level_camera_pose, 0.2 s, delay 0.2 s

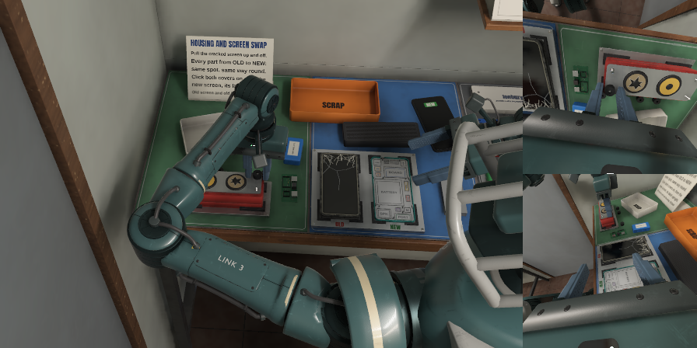R 290 863 734, -86 51 5, 6 0 100, 78. L -10 939 772, 0 100 0, -99 0 17, 25. Base. Camera 1010, 0 77 63, 100 0 0
R573716434414551505506500600078 L497735443500600500401500517025 B500500500

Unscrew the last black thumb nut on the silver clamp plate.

R573716434414551505506501600078 L497735443500600500401500517000
